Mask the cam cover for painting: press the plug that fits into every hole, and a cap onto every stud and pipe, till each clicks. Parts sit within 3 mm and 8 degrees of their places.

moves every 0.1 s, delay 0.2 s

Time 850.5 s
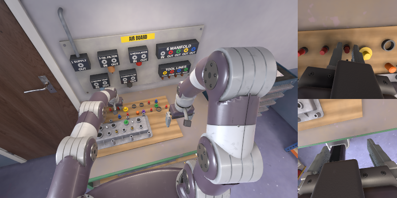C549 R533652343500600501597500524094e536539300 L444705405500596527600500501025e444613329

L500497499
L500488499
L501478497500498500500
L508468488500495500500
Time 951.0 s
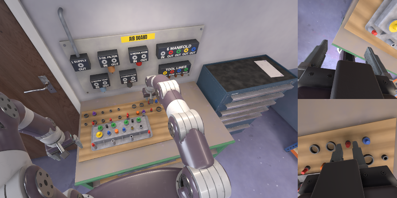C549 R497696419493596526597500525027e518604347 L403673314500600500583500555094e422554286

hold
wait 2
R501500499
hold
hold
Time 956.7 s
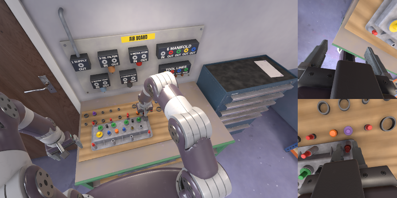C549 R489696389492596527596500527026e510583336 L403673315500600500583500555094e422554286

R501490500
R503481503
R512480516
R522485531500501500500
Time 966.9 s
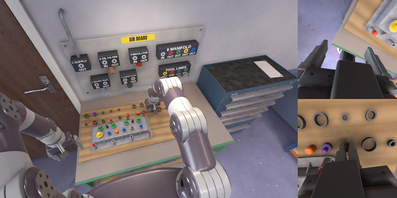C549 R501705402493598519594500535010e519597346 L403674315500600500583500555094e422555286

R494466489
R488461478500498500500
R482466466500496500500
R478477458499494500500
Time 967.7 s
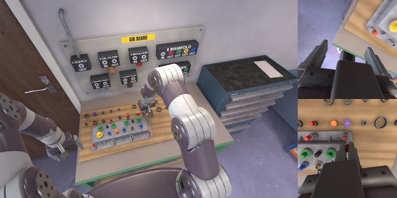C549 R492686385491598520591500542010e513575335 L403674315500600500583500555094e422555286

R473500451499490500500
R474502451499490500500
R475504453500489500500
R477506458500490501500
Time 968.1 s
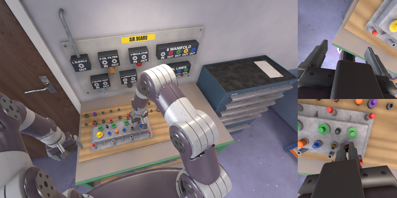C549 R479686363489598518583499555010e506569326 L403674315500600500583500555094e422555286

R484510470499493501500
R491512483499496500500
R497508492
hold
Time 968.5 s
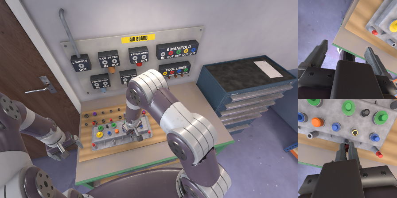C549 R472689348487598516576500565010e499568319 L403674315500600500583500555094e422555287

R501500498
hold
hold
R500503499
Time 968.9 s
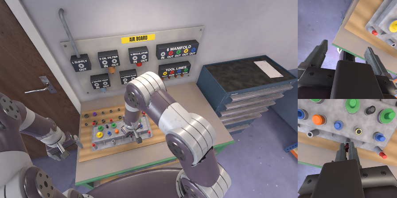C549 R471691347487598516576500565010e497570318 L403674315500600500583500555094e422555286

R500506498
R501508498
R501508499
R501510499
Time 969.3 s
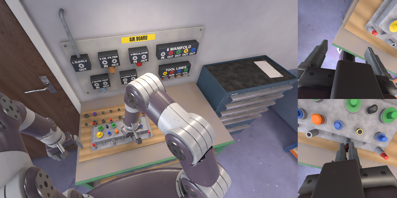C549 R471693347487598516576500565010e497571318 L403674315500600500583500555094e422555286

R501511499
R501514499
R501516499
R501514499
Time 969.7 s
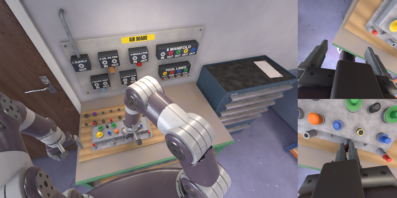C549 R470696347487598516576500565010e496574319 L403674315500600500583500555094e422555287

R501512499
hold
hold
R501504499
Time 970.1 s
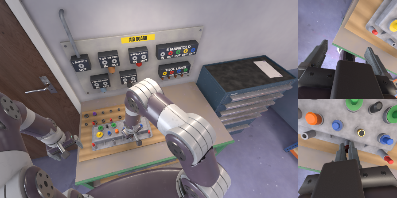C549 R470697347486598516576500565011e496576320 L403674315500600500583500555094e421555287

R501499499
R501498499
R501498499500500500500
hold
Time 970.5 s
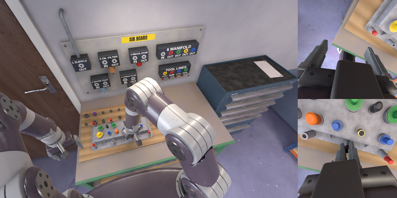C549 R471697346487598516576500565011e496576319 L403674315500600500583500555094e422555286

hold
hold
R501498499500500500514
hold
hold
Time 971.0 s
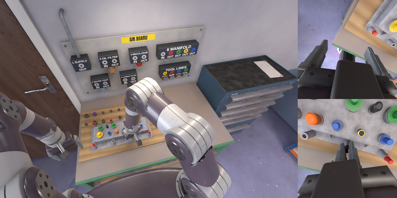C549 R471697347487598516576500565011e496576319 L403674315500600500583500555094e422555286

hold
R501498499500500500505
R501489500
R501479503500501500500
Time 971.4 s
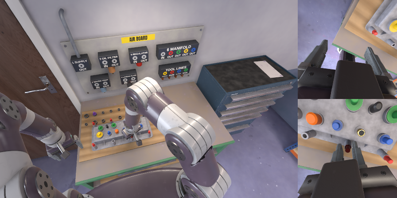C549 R471697347487598516576500565025e496576319 L403674315500600500583500555094e422555286

R504473517499505500500
R506475533499509499500
R508484546499512499500
R508494553499512499500
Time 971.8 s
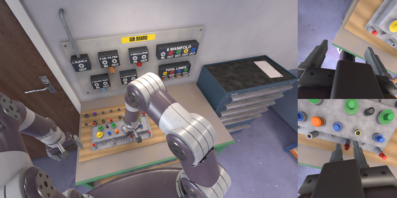C549 R471690350487598516578500563030e498570319 L403674315500600500583500555094e422555287

R509501553498512499500
R509504553499511499500
R509509553499511499500
R509514551500510499500
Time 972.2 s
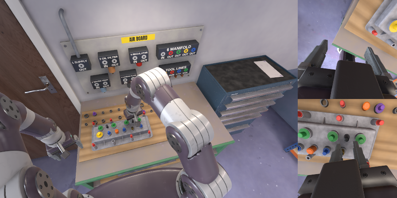C549 R474686370491599515587500549030e502573327 L403674315500600500583500555094e422555286

R508523543500508499500
R506530534500507499500
R504529519
R502522507500502500500
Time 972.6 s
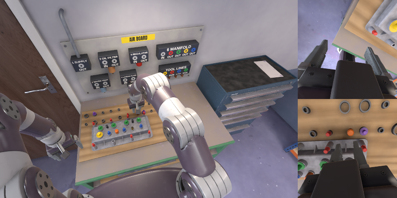C549 R476690389494599514593500538030e504588338 L403674315500600500583500555094e422555286

R501512501
hold
hold
hold
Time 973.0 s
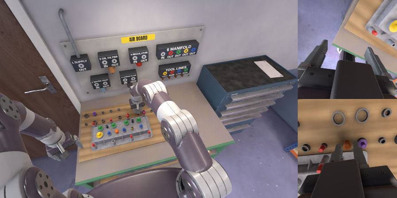C549 R477701396496599512594500533030e504599341 L403674314500600500583500555094e422555286

R500506498
R499512498
R499514499
R500511499
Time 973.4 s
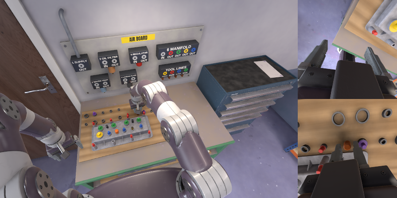C549 R477702396496599513594500533030e504600342 L403674315500600500583500555094e422555286

R501507499
hold
hold
R501499499501500500470
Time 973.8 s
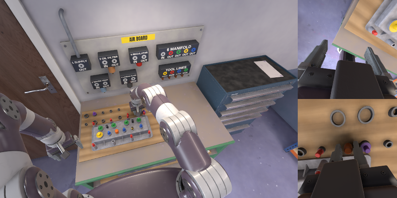C549 R477708396496599513594500533030e504605342 L403674315500600500583500555094e422555286

R501499499
hold
hold
hold
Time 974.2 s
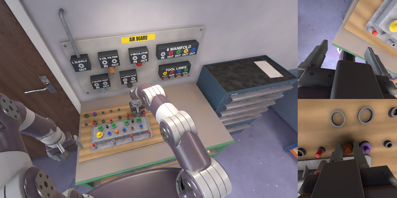C549 R477708396496599514594499533030e504605342 L403674315500600500583500555094e422555286

hold
R501497499
R501488499
R501477498
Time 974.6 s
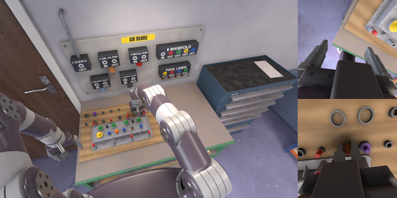C549 R477708396496599514594499533020e504604342 L403674315500600500583500555094e422555286

R500465491499499500500
R498457482499498500500
R496460470500496500500
R494469459499495500500
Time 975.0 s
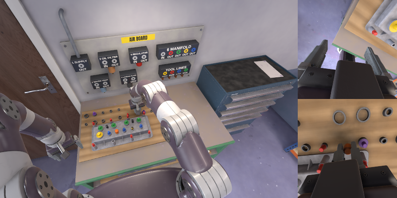C549 R477699395496599514594500533020e504596340 L403674315500600500583500555094e422555286

R493480451499494500500
R493488448499493499500
R493495449499492499500
R494499454499492500500
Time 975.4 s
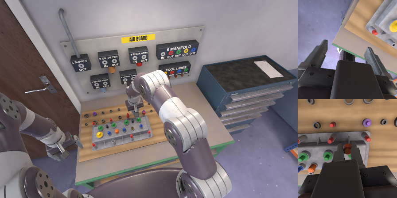C549 R474686380494599514592500540020e503578331 L403674315500600500583500555094e422555286

R496503466499494500500
R498505479499496500500
R499504490
hold
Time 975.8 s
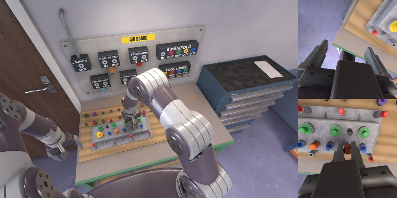C549 R472685362494599513587499549020e500571323 L403674315500600500583500555094e422555287

hold
hold
R501503499
R500506498
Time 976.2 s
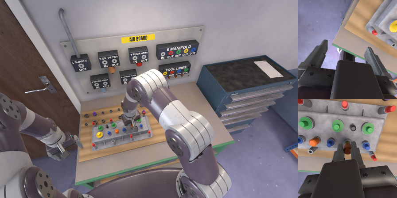C549 R472686359494599512586499550020e499571322 L403674315500600500583500555094e422555286

R500508498
R501508499
R501512499
R501515499
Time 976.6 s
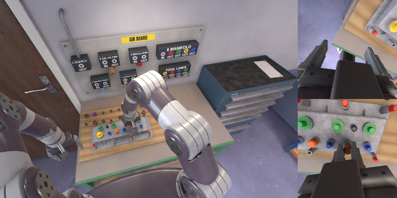C549 R471689359494599512586499550020e499573323 L403674315500600500583500555094e422555286

R501516499
R501515499
R501513499
hold
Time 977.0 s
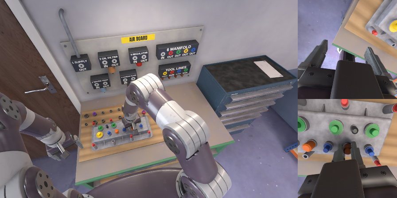C549 R471694360494599512586499550020e497577325 L403674315500600500583500555094e422555287

hold
hold
R501504498
R501499498
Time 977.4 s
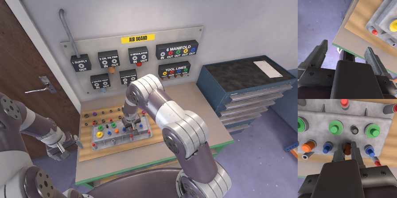C549 R471695360493599513586499550020e497578326 L403674315500600500583500555094e421555287

R501498498
hold
hold
hold
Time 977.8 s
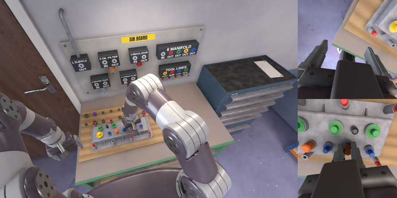C549 R471695359494599512586499550020e497577324 L403674315500600500583500555094e422555286

hold
R501498498500500500514
hold
hold
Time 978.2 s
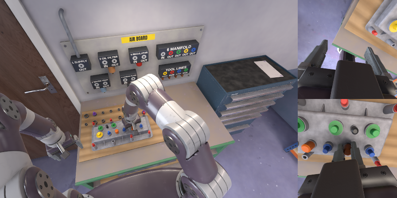C549 R471695359494599512586499550023e497577324 L403674315500600500583500555094e422555286

hold
R500498501500500500491
R500488503
R498479508
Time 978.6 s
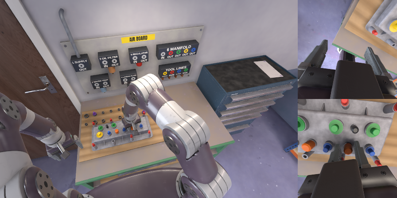C549 R471694359494599512586499550034e497577325 L403674315500600500583500555094e422555286

R492479525500502501500
R486487544500504500500
R484496554500504500500
R483504555500503500500
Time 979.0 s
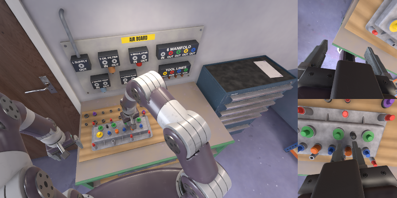C549 R469687367493599513587500549025e498574325 L403674315500600500583500555094e422555287

R485516547500503500500
R488527537
R494529522
R498524509
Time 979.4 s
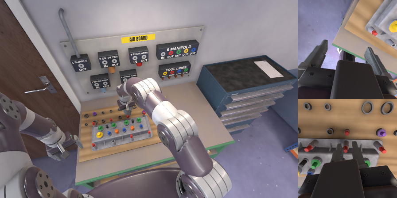C549 R462691387495599511590500545025e497589334 L403674315500600500583500555094e422555286

R500513502
hold
hold
hold
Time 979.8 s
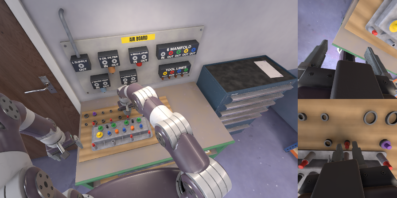C549 R460700391495599512590499544025e496603337 L403674315500600500583500555094e422555286

R500506498
R500511497
R500513497
R500511498
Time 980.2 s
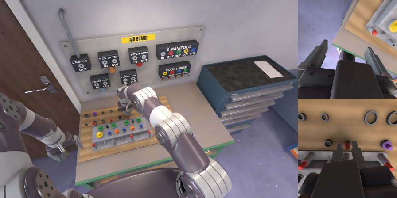C549 R460701391495599512590499544025e495603337 L403674315500600500583500555094e422555286

R501506499
hold
hold
R501499499500501501475
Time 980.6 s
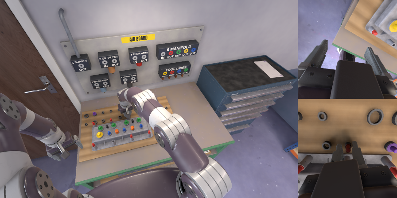C549 R460705391495599512590499544025e495607337 L403674315500600500583500555094e422555286

hold
R501499499500500500500
hold
R501497499
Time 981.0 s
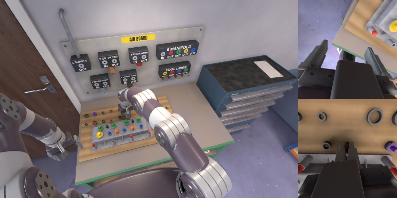C549 R460705391494599512590500544011e495607337 L403674315500600500583500555094e422555286

R501487499500501500500
R500474497501503500500
R497461487500504500500
R494456475500504500500
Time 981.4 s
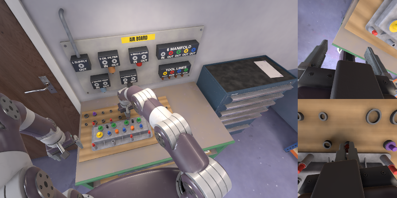C549 R460704391494599512590500544011e495605337 L403674315500600500583500555094e422555286

R490461462500503500500
R486471451
R484482446
R484489444499499499500
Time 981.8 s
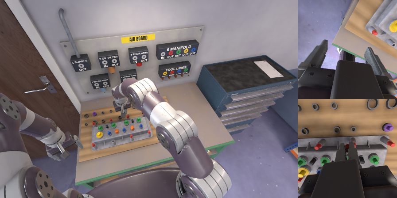C549 R456686379494599514592500538011e494587331 L403674315500600500583500555094e422555286

R484494443499498499500
R484499443499497500500
R484507446
R486515452
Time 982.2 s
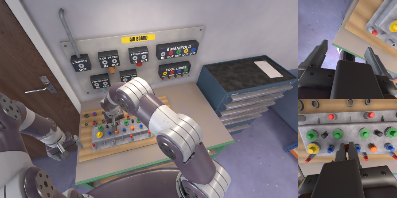C549 R449682357495599514592499540011e489575318 L403674315500600500583500555094e422555286

R492520469
R497520485499502500500
R500512496
hold
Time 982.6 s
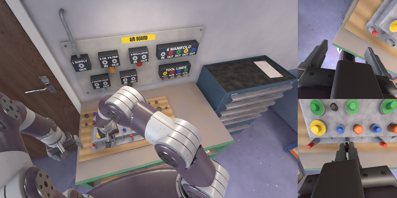C549 R445689341495599513591499541011e484576310 L403674315500600500583500555094e422555287

hold
R501499498
R501500498
R501503498
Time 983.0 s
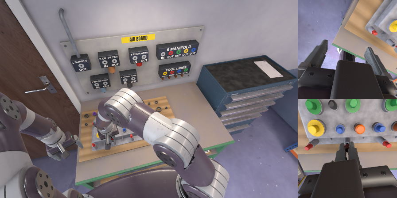C549 R445691340495599513592499539011e482578310 L403674315500600500583500555094e422555286

R501505498
R501507498
R501508498
R501510499
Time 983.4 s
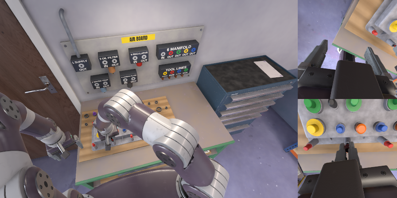C549 R444693339495599513592499540011e482579310 L403674315500600500583500555094e422555286

R501511499
R501514499
R501516499
R501516499
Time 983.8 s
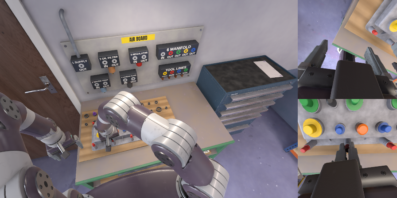C549 R444696340495599513592499539011e480581311 L403674315500600500583500555094e422555287

hold
hold
hold
R501504499
R501499499
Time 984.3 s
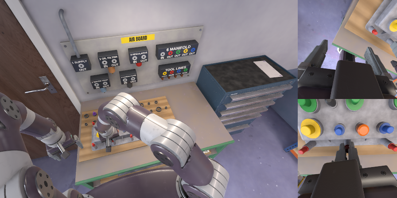C549 R444697340495599513592499539011e480583311 L403674315500600500583500555094e421555287

R501498499
hold
hold
hold
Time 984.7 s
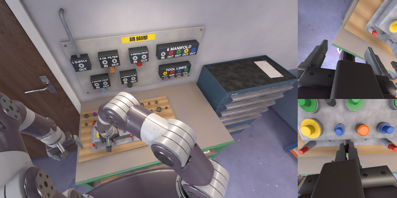C549 R445697339495599513592499540011e481582310 L403674315500600500583500555094e422555286

hold
R501498499500500501514
hold
R502499498500500500500
